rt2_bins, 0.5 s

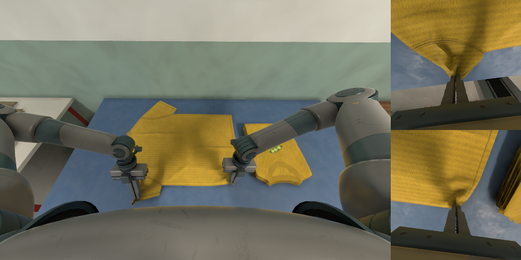R 279 -183 36, -22 -1 -98, 0 -100 1, 3. L 208 264 61, -50 -1 -86, 1 -100 0, 5. Base. Head 0 56. Camera 126 1 715, 56 0 -83, 0 -100 0

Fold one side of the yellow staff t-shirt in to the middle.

0 127 128 128 128 128 128 252 127 128 127 128 128 128 252 128 128 128 128 128
